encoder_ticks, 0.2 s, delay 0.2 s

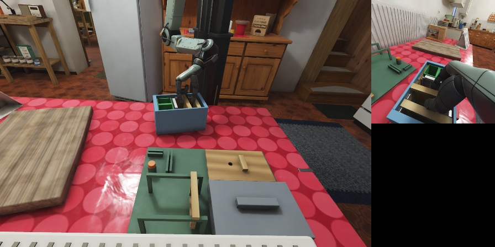R joints -95 -22 120 -43 -91 119, 212 294 140, 13 41 -90, 95 -32 0, 20, tips 19 27 149, 20 80 150, 8 52 89, -14 48 80. Torso joints 764. Base. Camera 600 904 539, -43 -67 -60, -86 50 5
962,1795,3408,1554,1009,3406,20,19,27,149,20,80,150,8,52,89,-14,48,80,764,0,0,2048

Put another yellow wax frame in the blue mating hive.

1150,1764,3480,1777,1108,3272,15,19,32,148,20,80,150,8,52,89,-14,49,79,764,0,0,2048
